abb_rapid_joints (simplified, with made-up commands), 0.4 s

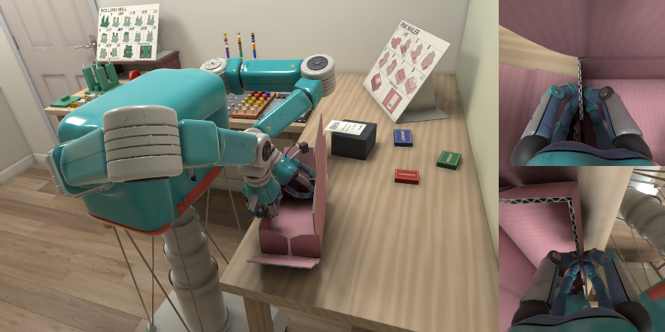R joints 114 44 -105 122 105 -44 -50, 335 -44 54, -3 26 -96, -79 59 18, 7, tips 0 -10 122, 10 0 122, 0 11 122, -9 0 122. L joints 92 30 -94 130 45 -105 -94, 404 95 30, 71 16 -69, 62 -61 49, 0, tips 0 6 122, 9 0 122, 0 -8 122, -7 0 123. Torso joints 380. Base. Camera 647 -653 609, -42 74 -52, 90 43 -11
T_ROB_R: MoveAbsJ [114.4,44.0,-104.7,122.4,105.1,-43.8,-50.5], v10, fine, tool0;
T_ROB_R: g_MoveTo 7.1;
T_ROB_R: Set_thumb [0.0,-9.7,122.3];
T_ROB_R: Set_index [9.9,0.0,121.8];
T_ROB_R: Set_middle [0.0,10.8,122.3];
T_ROB_R: Set_ring [-9.1,0.0,122.4];
T_ROB_L: MoveAbsJ [91.7,29.9,-93.7,129.6,44.8,-104.8,-93.9], v10, fine, tool0;
T_ROB_L: g_MoveTo 0.4;
T_ROB_L: Set_thumb [0.0,5.8,121.6];
T_ROB_L: Set_index [9.1,0.0,121.7];
T_ROB_L: Set_middle [0.0,-8.0,121.9];
T_ROB_L: Set_ring [-6.6,0.0,122.7];
Set_torso [379.7];
Set_base [0.0,0.0,0.0];

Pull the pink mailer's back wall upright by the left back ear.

T_ROB_R: MoveAbsJ [116.0,47.9,-101.6,122.6,109.9,-47.7,-53.9], v80, fine, tool0;
T_ROB_R: g_MoveTo 57.1;
T_ROB_R: Set_thumb [0.0,-32.0,123.5];
T_ROB_R: Set_index [40.6,0.0,122.1];
T_ROB_R: Set_middle [0.0,40.1,121.6];
T_ROB_R: Set_ring [-31.7,0.0,123.3];
T_ROB_L: MoveAbsJ [90.7,29.3,-96.4,129.6,41.8,-103.7,-93.6], v30, fine, tool0;
T_ROB_L: g_MoveTo 0.0;
T_ROB_L: Set_thumb [0.0,-15.4,106.2];
T_ROB_L: Set_index [-20.8,0.0,97.8];
T_ROB_L: Set_middle [0.0,21.0,97.0];
T_ROB_L: Set_ring [24.2,0.0,95.9];
Set_base [-0.1,0.0,0.0];
